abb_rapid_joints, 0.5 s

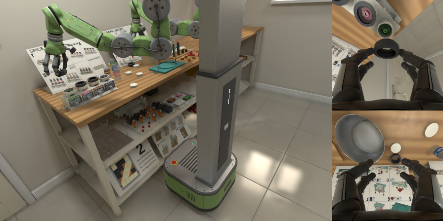R joints -11 17 65 40 121 144 43, 620 -105 1020, 19 0 -98, 0 100 0, 62, tips 19 -39 147, 18 39 146, -18 39 147, -18 -39 147. L joints 40 0 86 40 48 -132 -42, 486 540 1052, 27 23 -94, -64 77 0, 51, tips 18 30 145, 18 -37 148, -18 -43 147, -18 43 147. Torso joints 703. Base. Camera -536 843 1333, 59 -61 -53, -75 -66 -9
T_ROB_R: MoveAbsJ [-10.6,16.7,64.6,40.5,120.9,144.0,42.7], vmax, fine, tool0;
T_ROB_R: g_MoveTo 62.3;
T_ROB_R: Set_thumb [18.5,-39.1,147.0];
T_ROB_R: Set_index [18.4,39.1,146.5];
T_ROB_R: Set_middle [-18.4,38.7,146.8];
T_ROB_R: Set_ring [-18.4,-38.6,146.6];
T_ROB_L: MoveAbsJ [40.2,-0.1,85.6,39.5,48.2,-131.7,-42.0], vmax, fine, tool0;
T_ROB_L: g_MoveTo 51.4;
T_ROB_L: Set_thumb [18.1,30.4,145.3];
T_ROB_L: Set_index [18.4,-37.0,147.8];
T_ROB_L: Set_middle [-18.4,-43.2,146.9];
T_ROB_L: Set_ring [-18.4,43.0,147.0];
Set_torso [702.9];
Set_base [0.0,0.0,0.0];

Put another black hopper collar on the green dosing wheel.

T_ROB_R: MoveAbsJ [-12.4,28.6,45.7,40.6,130.0,130.9,54.5], vmax, fine, tool0;
T_ROB_R: Set_thumb [18.5,-39.3,147.0];
T_ROB_R: Set_index [18.4,39.2,146.4];
T_ROB_R: Set_middle [-18.4,39.0,146.8];
T_ROB_R: Set_ring [-18.4,-38.9,146.6];
T_ROB_L: MoveAbsJ [43.9,1.3,80.2,40.2,60.3,-132.9,-69.5], vmax, fine, tool0;
T_ROB_L: g_MoveTo 36.4;
T_ROB_L: Set_thumb [18.1,16.9,141.4];
T_ROB_L: Set_index [18.4,-17.3,144.2];
T_ROB_L: Set_middle [-18.4,-43.5,147.0];
T_ROB_L: Set_ring [-18.4,43.3,147.0];
